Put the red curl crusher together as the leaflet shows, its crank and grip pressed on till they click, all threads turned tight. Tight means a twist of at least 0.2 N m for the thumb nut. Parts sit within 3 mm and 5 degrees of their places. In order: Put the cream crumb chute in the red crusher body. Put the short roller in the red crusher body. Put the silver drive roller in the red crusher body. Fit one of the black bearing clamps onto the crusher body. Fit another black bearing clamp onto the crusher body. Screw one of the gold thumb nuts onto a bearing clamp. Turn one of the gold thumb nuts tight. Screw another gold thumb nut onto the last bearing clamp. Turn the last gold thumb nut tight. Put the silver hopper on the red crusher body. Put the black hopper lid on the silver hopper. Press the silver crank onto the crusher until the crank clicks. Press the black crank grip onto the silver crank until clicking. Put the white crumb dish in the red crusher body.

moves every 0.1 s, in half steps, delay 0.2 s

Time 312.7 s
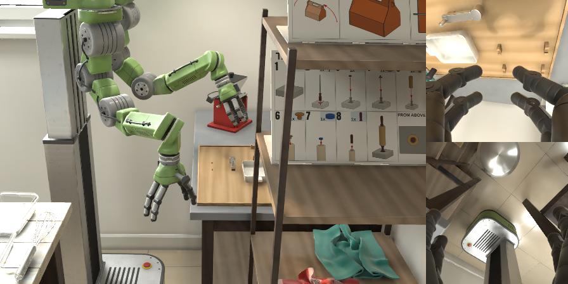C524 R472700576500600500423500436126t518426647i518574647m482574647r482426647e425646636 L532683706542586470534516593034t519525646i518475646m482474646r482526646e436658743

L482554455514562494500
L482552455513562493500
L485546458510556493500
L487540465507548493500
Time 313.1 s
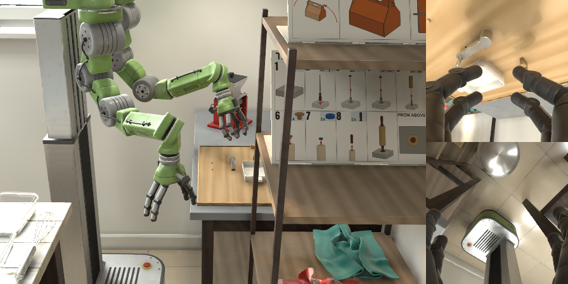C524 R472700576500600500423500436126t518426647i518574647m482574647r482426647e425646636 L528695696530588463571506570034t519525646i518475646m482474646r482526646e438660742

L490528476504534496500
L493518485503522497500
L496508493501510499500
hold
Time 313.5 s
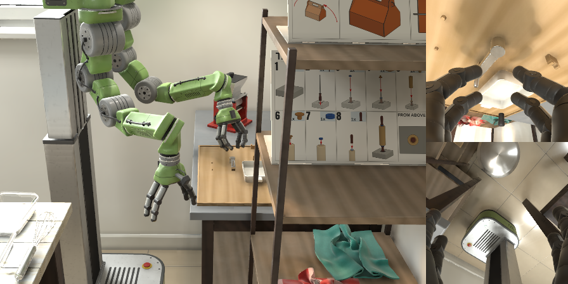C524 R472700575500600500423500436126t518426647i518574647m482574647r482426647e425646636 L526702690523588459587500549034t519525646i518475646m482474646r482526646e440661740

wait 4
L499498504
hold
hold
hold
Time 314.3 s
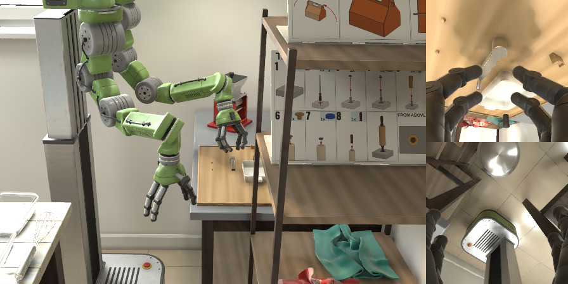C524 R472700575500600500423500436126t518426647i518574647m482574647r482426647e425646636 L526702690522589459588500548034t519525646i518475646m482474646r482526646e440661740

L501516501500498500500
L503534500499494499500
L501542501499494499500
L500538503500496500500
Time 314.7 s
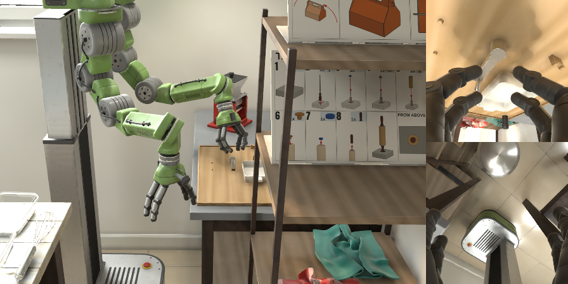C524 R472700575500600500423500436126t518426647i518574647m482574647r482426647e425646636 L527705689523588459587500549034t519525646i518475646m482474646r482526646e440662740

L499532501500498500500
L499526501
L497516503
hold
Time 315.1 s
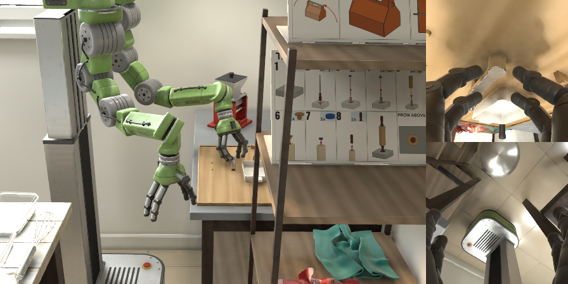C524 R472700575500600500423500436126t518426647i518574647m482574647r482426647e425646636 L527713689523588460586500551034t519525646i518475646m482474646r482526646e439663741

hold
Lm500500501
Lt500498500i500502500m500502501r500497500
L497504503t500492500i500508500m500507500r500492500
L496506501t500489500i500511500m500511500r500488500
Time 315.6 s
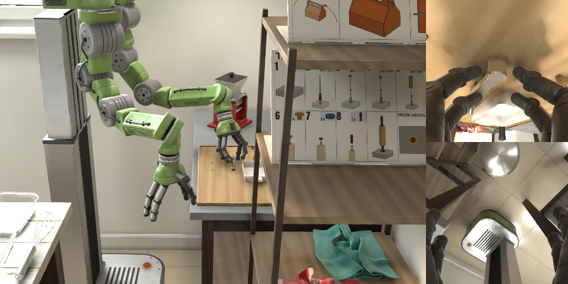C524 R472700575500600500423500436126t518426647i518574647m482574647r482426647e425646636 L527713689524588459586500551034t519525646i518475646m482474646r482526647e439663741

Lt500490500i500511500m500512500r500489500
Lt500501500i500505500m500512500r500495500
Lt500497499i500501500m500503499
Lt500482492i500521490m500521491r500480490
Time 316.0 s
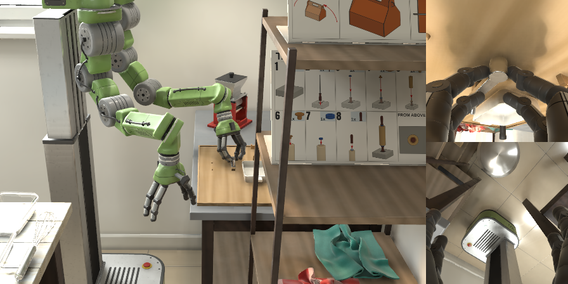C524 R471700576500600500423500436126t518426647i518574647m482574647r482426647e425646636 L526713689524588459586500551018t519518647i518484647m482479648r482514647e439663741

Lt500468483i500539475m500537478r500463475
Lt500461475i500548462m500546466r500457465
L497500503t500463477m500537473r500467473
L496478504501500499500i500549462m500537473r500467474
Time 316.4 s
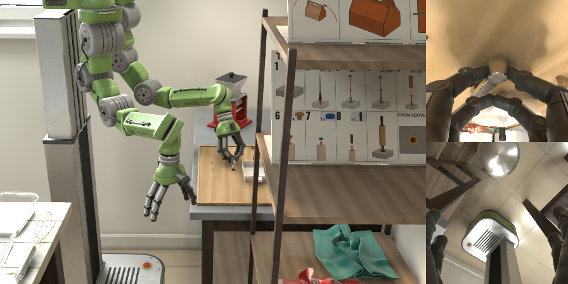C524 R472700575500600500423500436126t518426647i518574647m482574647r482426647e425646636 L527713689524588459586500551013t518515646i518485646m482492642r482501640e439663741

L495456511506502494500t500464477
L489446531517508480500t500467480i500545467m500533477r500471478
L480458558531514466500t500464477i500549462m500537473r500467474
L472470584539514460500
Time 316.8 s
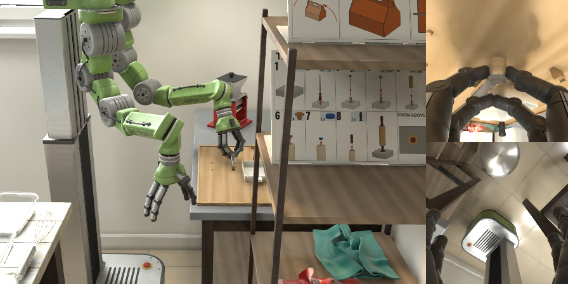C524 R472700575500600500423500436126t518426647i518574647m482574647r482426647e425646636 L526707692528589464587492549013t518515646i518485646m482492642r482501640e437663741

L468478600540510461500
L468486608538506467500r500467473
L469490612536500471500
L471492611534496477500
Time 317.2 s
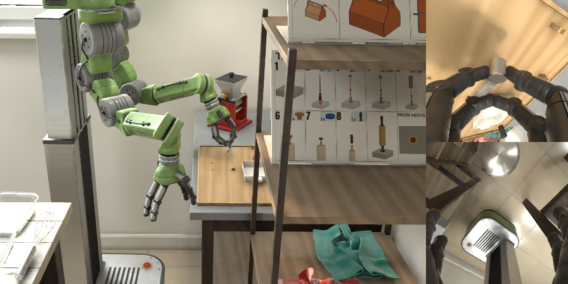C524 R471700576500600500423500436126t518426647i518574647m482574647r482426647e425646636 L521702712550585484584458535013t519515646i518485646m482492642r482501640e419666748

L471492611535496481500
L471492611538498484500
L469492612544498487500
L469492609554500488500
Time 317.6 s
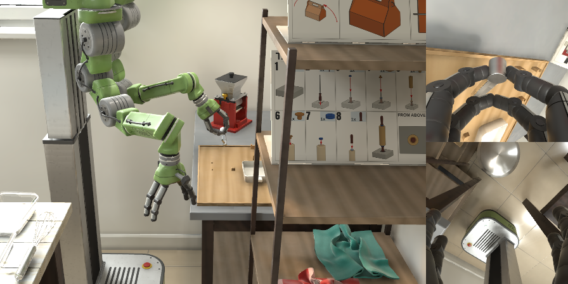C524 R472700576500600500423500436126t518426647i518574647m482574647r482426647e425646636 L516700735561579505576439524013t519514646i518485646m482492642r482501640e405666752

L470492602562504491500
L475494592566506495500
L477496581568506499500
L481496571568506502500
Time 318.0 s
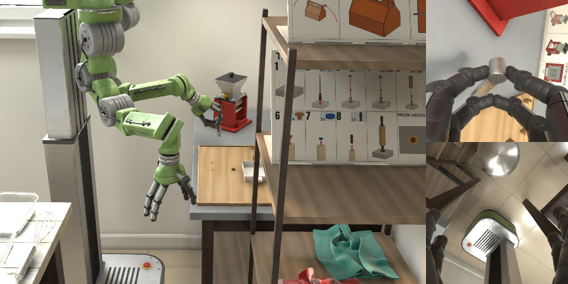C524 R471700576500600500423500436126t518426647i518574647m482574647r482426647e425646636 L511698756567567532572431495013t519514646i518485646m482492642r482501640e395665754

L484498560565508505500
L488500547555506506500
L489500534543504505500
L492498526530502504500
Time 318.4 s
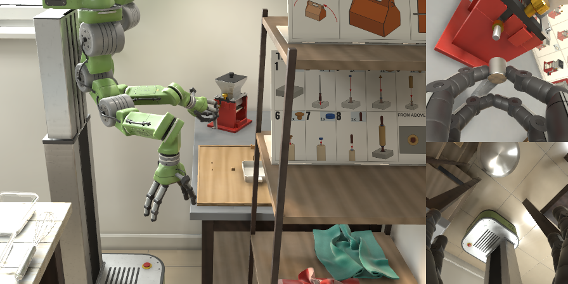C524 R472700576500600500423500436126t518426647i518574647m482574647r482426647e425646636 L508697769568549555572442462013t519514646i518485646m482492642r482501640e391665756

L493500518520500503500
L496498510511498500500
hold
hold
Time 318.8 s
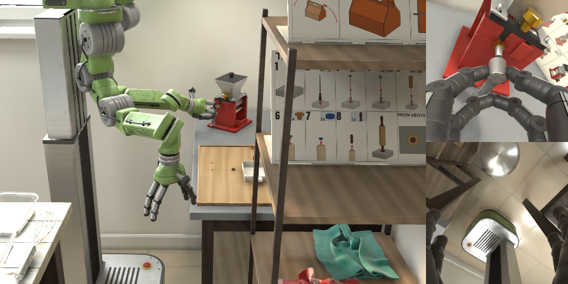C524 R472700576500600500423500436126t518426647i518574647m482574647r482426647e425646636 L507697773567541562573450453013t519514646i518485646m482492642r482501640e391665756

L500500500
L501500501
L507500507499500501500
L511500511496498501500
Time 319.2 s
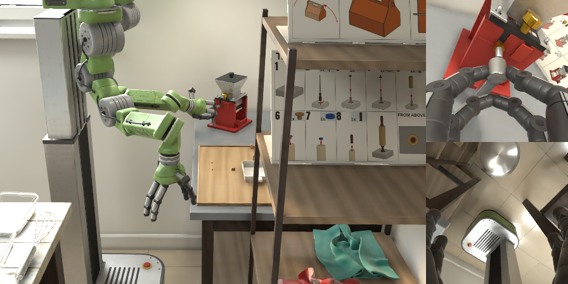C524 R472700576500600500423500436126t518426647i518574647m482574647r482426647e425646636 L507697773567540562573450453013t519514646i518485646m482492642r482501640e391666756

L510500510
hold
hold
hold
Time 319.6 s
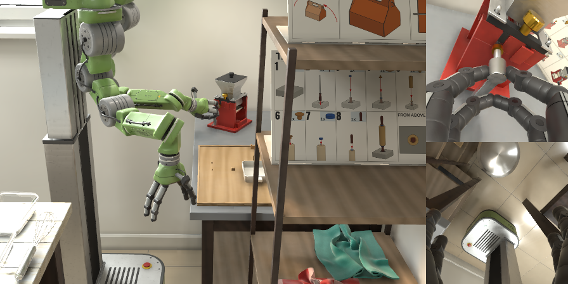C524 R472700576500600500423500436126t518426647i518574647m482574647r482426647e425646636 L509697775566542562574450455013t519514646i518485646m482492642r482501640e393666755

hold
hold
L497500500
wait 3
L500498506
L503498511501500501500
L507498515
L507498515
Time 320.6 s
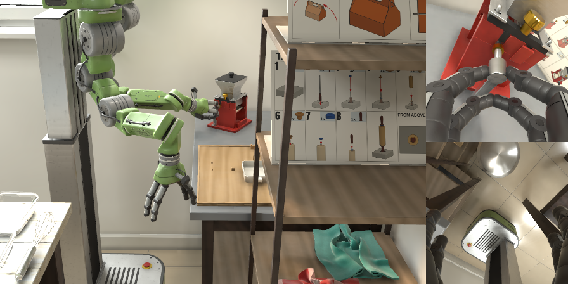C524 R472700576500600500423500436126t518426647i518574647m482574647r482426647e425646636 L509697776566542562574450455013t519514646i518485646m482492642r482501640e393666754

L506498511
L501498504t500465478m500536473r500467474
hold
hold
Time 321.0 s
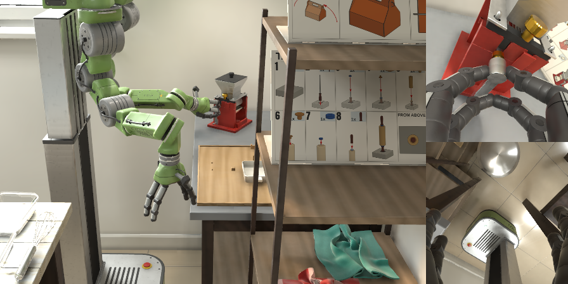C524 R472700576500600500423500436126t518426647i518574647m482574647r482426647e425646636 L511697778566542562574451455013t519514646i518485646m482492642r482501640e394666753

L503500508
L506500514
L507498515
L506498514
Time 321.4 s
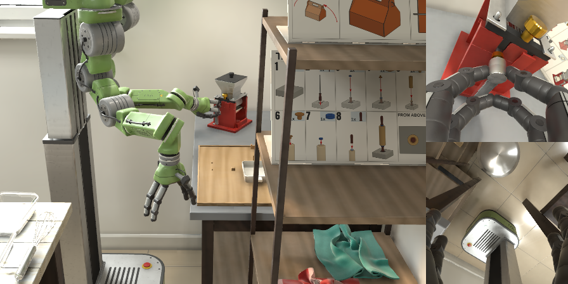C524 R472700576500600500423500436126t518426647i518574647m482574647r482426647e425646636 L511697779566542562574451455013t519515646i518486646m482492642r482501640e394666752

L507498515
L510498518
L513500521
L514500522t500464477i500549463m500537472r500467473
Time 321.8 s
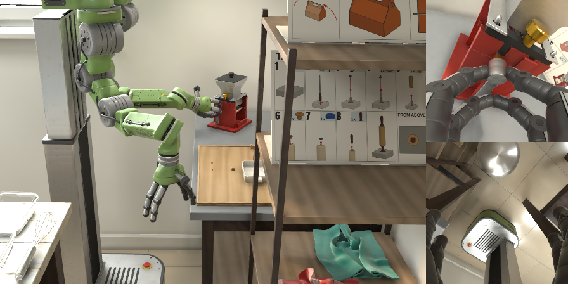C524 R471701575501600500423500436126t518426647i518574647m482574647r482426647e425646636 L512697780566542562574451455013t518514645i518485646m482492642r482501640e395667752

L513500521
hold
hold
L509500514
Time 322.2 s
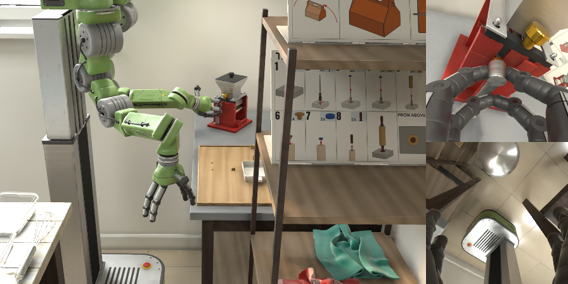C524 R471700575501600500423501436126t518426647i518574647m482574647r482426647e424646637 L512697781566542562574450455013t517514645i518485646m482492642r482501640e395667751

L506500508
L501502501
L497500497
L496500493
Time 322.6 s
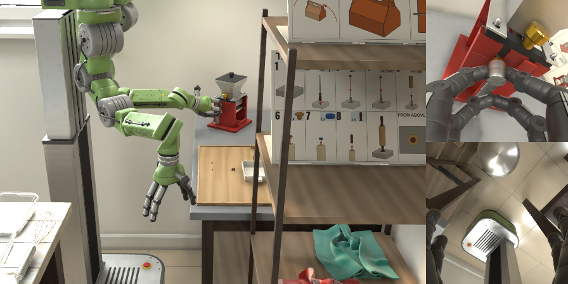C524 R471700576500600500423500436126t518426647i518574647m482574647r482426647e425646637 L512697780566542562574450455013t517514645i518485646m482492642r482501640e395667752

L491500489
hold
hold
hold
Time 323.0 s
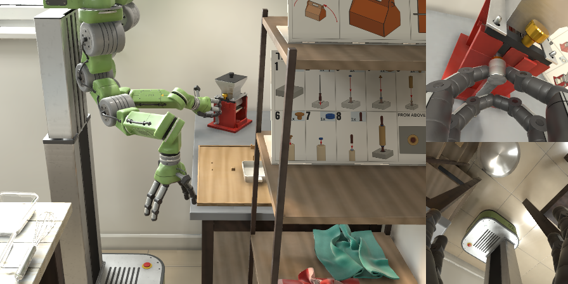C524 R472700576500600500423500436126t518426647i518574647m482574647r482426647e425646637 L512697780566542562574451455013t518514645i518485646m482492642r482501640e394666753

hold
L497500497
L497500500t500471484i500540474m500529481r500474481
L497500500t500490496i500516494m500511495r500490495
Lt500501500i500500501m500500501r500500501
Lt500501500i500499500m500499500r500501500
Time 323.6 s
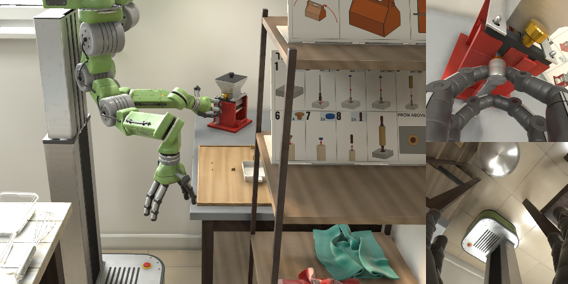C524 R472700576500600500423500436126t518426647i518574647m482574647r482426647e425646636 L512697780566542562574450455013t518514645i518485646m482492642r482501640e394666752

Lt500501499i500499499m500499499r500501499
Lt500501499i500499499m500499499r500501499
Lt500505500i500495499m500495500r500508501
Lt500511501i500489500m500488503r500518504
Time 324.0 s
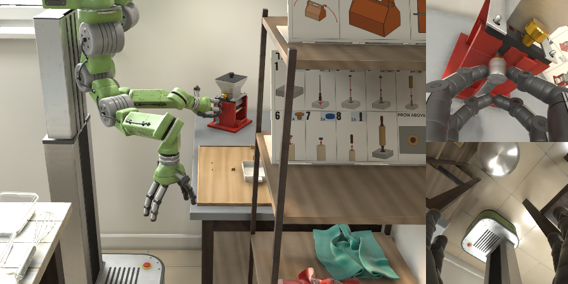C524 R471700576500600500423500436126t518426647i518574647m482574647r482426647e425646636 L512697779566542562574451455019t518518645i518482646m482489643r482504641e394666752

Lt500509501i500491500m500487503r500519505
Lt500504501i500495501r500514504
Lm500492502r500508502
Lm500493502r500504501
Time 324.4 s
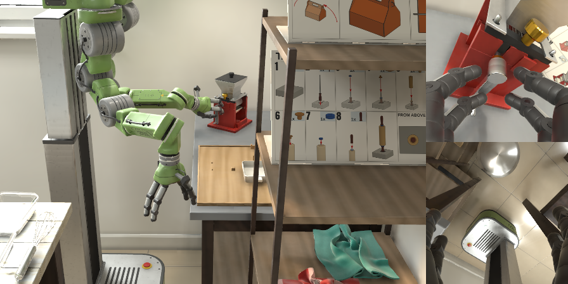C524 R471700575500600500423500436126t518426647i518574647m482574647r482426647e425646636 L512697779566542562574451455038t518527646i518473646m482478645r482522646e394666752

Lm500494502
Lm500494502r500502501
Lr500501500
Lr500501500
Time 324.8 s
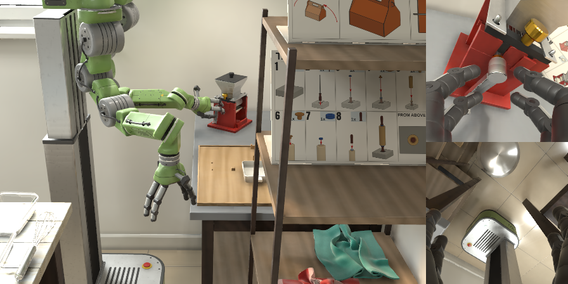C524 R471700575500600500423500436126t518426647i518574647m482574647r482426647e425646636 L511697779566542562574451455038t518527647i518473647m482474647r482526647e394666752

hold
R503496503 L497500500
R523490505497498497500 L484490488m500497500
R547480506496494493500 L473480471496502499500t500502500i500498500m500497500r500502500
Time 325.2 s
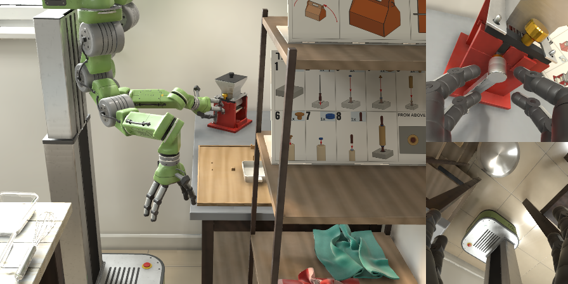C524 R472700576500600500423500436126t518426647i518574647m482574647r482426647e425646636 L511697779566542562574451455038t518527647i518473647m482471647r482527647e394666753

R574470510496492490500 L479474447479504499500m500500499
R591460510494490489500 L495474428460508498500
R596450515493488487500 L518478412446510498500m500502500
R591438521491488486500 L537484407438510498500m500501500
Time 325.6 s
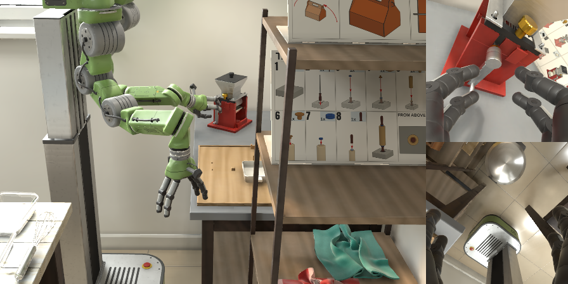C524 R486695577506600497426502432126t518426647i518574647m482574647r482426647e430645634 L508693769568550554572444460041t518528647i518471647m482470647r482528647e391664756

R577424530491488486500 L549488403435508501500
R561410537491488486500 L554490404436506502500
R542402543491490486500 L555490406439504502500
R526396545491490486500 L555490406441500504500
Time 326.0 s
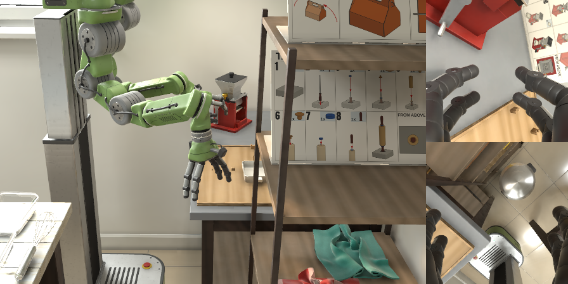C524 R503680582515598491433504426126t518426647i518574647m482574647r482426647e435641633 L517691749570567525571432483042t518529647i518471647m482471647r482529647e400665753

R513394546491488489500 L554488404445496505500
R509392545491488489500 L555490403449492506500
R508392547491488489500 L555492403452488506500
R506404548491490489500 L556492402455486506500
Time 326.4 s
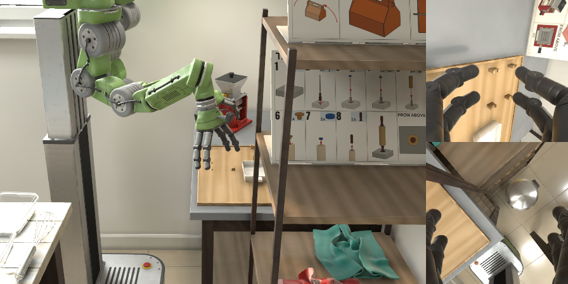C524 R507659591525596486439504421126t518426647i518574647m482574647r482426647e435634637 L528690728567574501574433511042t518529647i518471647m482471647r482529647e415665749

R502450544491490489500 L556490402459482508500
R496506535489488489500 L556490402462480508500
R490562516490488490500 L555492400463478506500
R487594499490490490500 L554492402465476505500
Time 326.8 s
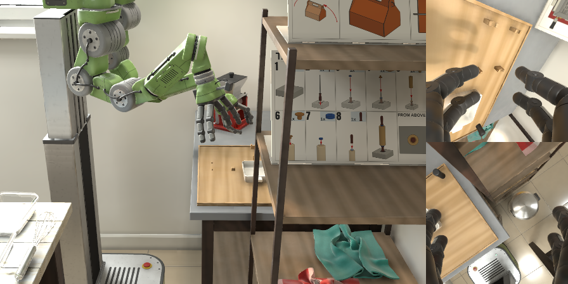C524 R509648599534592480446502416126t518426647i518574647m482574647r482426647e433636640 L539688708564576488574444538042t518529647i518471647m482471647r482529647e430663743

R486604489490492490500 L554492402468476505500
R487594490490492490500 L554490402468476505500
R490570493493492493500 L554490402466476506500
R491546497496496496500 L555492403465476505500
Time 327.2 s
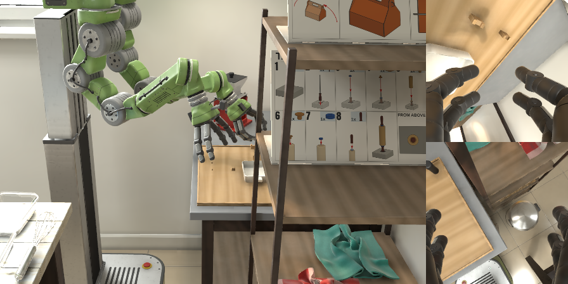C524 R507667598541588476451499413126t518426647i518574647m482574647r482426647e423650645 L550687687564575481567459562042t518529647i518471647m482471647r482529647e444659734

R494522500497498497500 L555492403463478506500
L552492406462480508500
L550490412462482508500
L544490423465486508500
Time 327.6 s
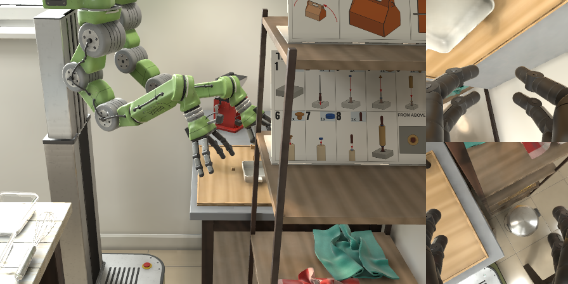C524 R506673597543587475453498412126t518426647i518574647m482574647r482426647e419653647 L561686667563573473557479579042t518529647i518471647m482471647r482529647e456651724

L532492444472492506500
L522494463482494505500
R497498503 L510496484490498502500
L503494494494500500500
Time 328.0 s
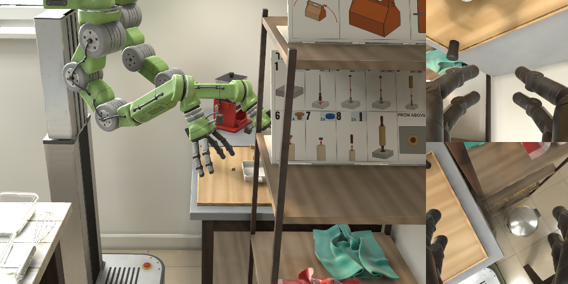C524 R506674597543587475453498412126t518426647i518574647m482574647r482426647e419653647 L568686654562570465551498586042t518529647i518471647m482471647r482529647e464644718

hold
hold
hold
hold
hold
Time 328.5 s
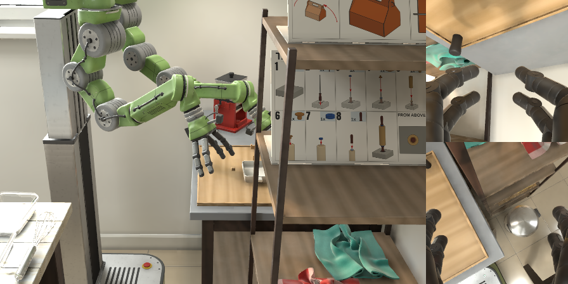C524 R506674597543587476453498412126t518426647i518574647m482574647r482426647e419653647 L569685652562570463551500586042t518529647i518471647m482471647r482529647e465644717

L499496504
hold
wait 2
B500497500
L499498501 B500487500
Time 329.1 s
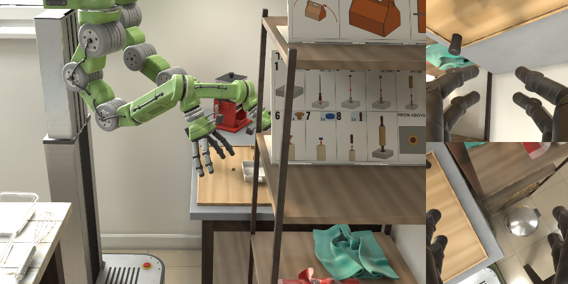C524 R506674597543587475453498412126t518426647i518574647m482574647r482426647e419653647 L569685653562570463551500586042t518529647i518471647m482471647r482529647e465644717

B499473499
B499461499
B498454499
B499454499
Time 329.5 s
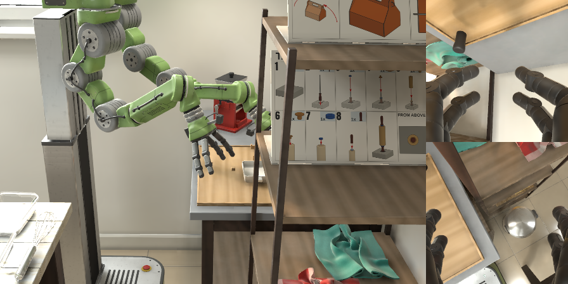C524 R506673590543587475453497412126t518426647i518574647m482574647r482426647e419653638 L569685645561569462551501586042t518529647i518471647m482471647r482529647e465644708

B499458499
B499470499
B499484500
hold
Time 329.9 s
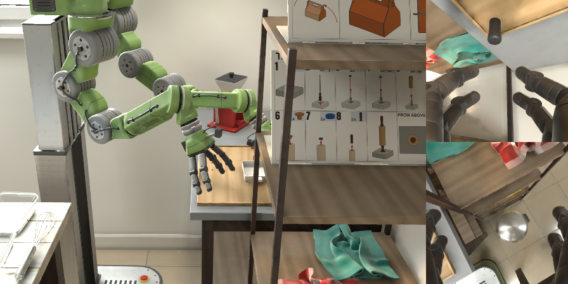C524 R505674569543587476453499412126t518426647i518574647m482574647r482426647e418653621 L568685624561570463552499586042t518529647i518471647m482471647r482529647e464644691

hold
hold
hold
hold
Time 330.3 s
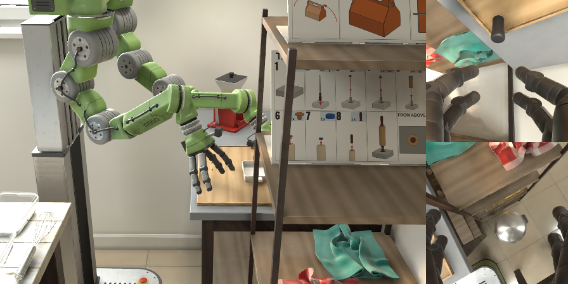C524 R505673572543587475453498412126t518426647i518574647m482574647r482426647e417653620 L568685627561569463552501586042t518529647i518471647m482471647r482529647e464644690

hold
hold
hold
hold
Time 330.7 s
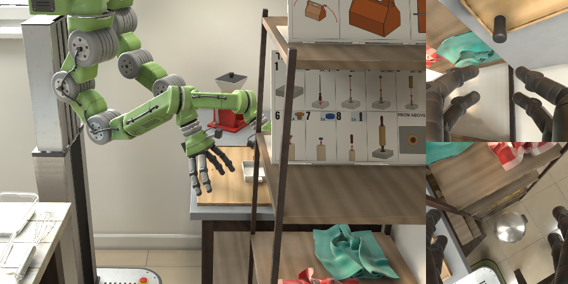C524 R505674569543587476453499412126t518426647i518574647m482574647r482426647e418653620 L568685624561570463552500586042t518529647i518471647m482471647r482529647e464644690

hold
R499500501 L499500501
R499512499e501514499 L499512499e501510499
R499530499e501530499 L496528499e501530499
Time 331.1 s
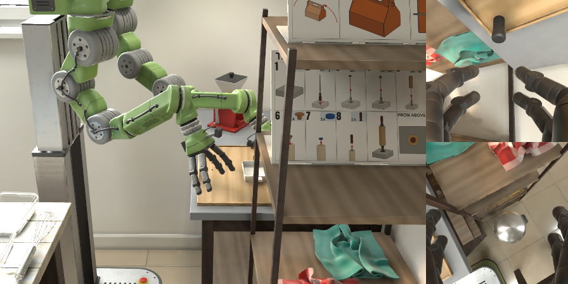C524 R505673570543587475453498412126t518426647i518574647m482574647r482426647e418653620 L568685625561570463552500586042t518529647i518471647m482471647r482529647e464644690

R497544500e500544500 L496544501e500544500
R497550503e499548501 L499548501e501544499
R497548503e499548501 L500550503e503544500
R497540503e501544499 L497540503e501544499
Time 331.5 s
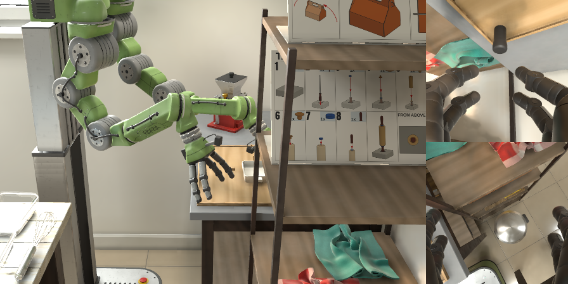C524 R505682570543587475453498412126t518426647i518574647m482574647r482426647e417661620 L568694625561570463552500586042t518529647i518471647m482471647r482529647e464651690

R497524503e506534497 L497524503e501536499
hold
hold
R499498501
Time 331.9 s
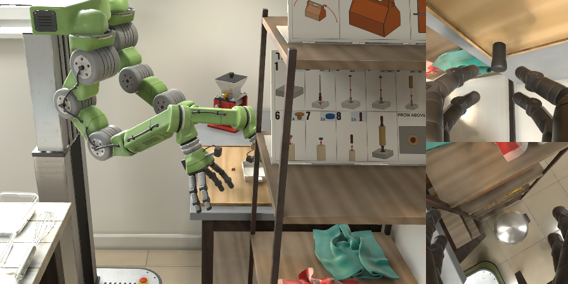C524 R505688570543587475453498412126t518426647i518574647m482574647r482426647e418668620 L568699625561570463552500586042t518529647i518471647m482471647r482529647e464659690

hold
hold
L514516497
L528530491
L532536487500498500500
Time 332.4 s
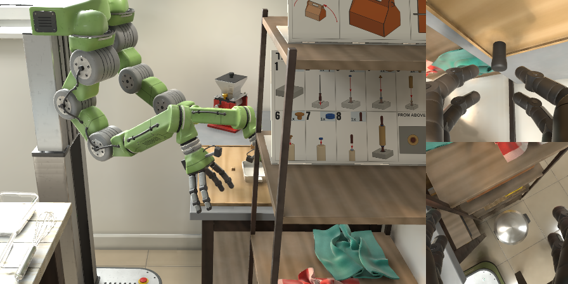C524 R505688570543587475453498412126t518426647i518574647m482574647r482426647e418668620 L568700625561570463552500586042t518529647i518471647m482471647r482529647e465658689

L529532487
L524528487
L520522491
L510512496
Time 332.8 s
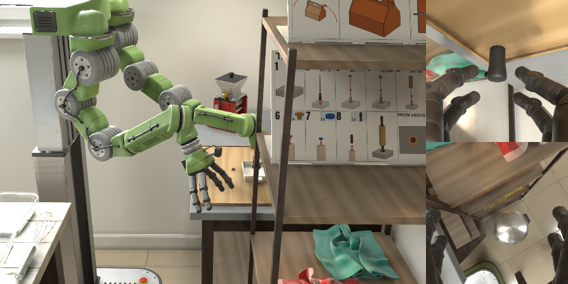C524 R505688570543587475453498412126t518426647i518574647m482574647r482426647e418668620 L575707621562570464551500586042t518529647i518471647m482471647r482529647e472650685

hold
hold
hold
hold
